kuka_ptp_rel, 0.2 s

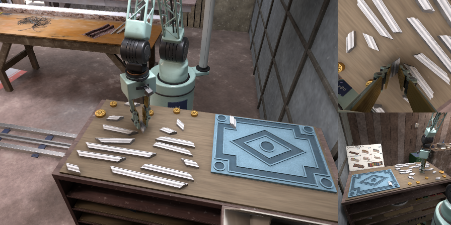R joints 32 17 133 0 29 -47, 457 -272 52, 0 0 -100, 25 -97 0, 24. Torso joints 24. Base. Camera 1277 -378 786, -74 21 -64, 26 96 1

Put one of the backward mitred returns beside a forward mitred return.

PTP_REL {A1 -1.55, A2 -2.23, A3 -0.76, A4 -0.01, A5 2.90, A6 -0.19}
GRIP(15.2)
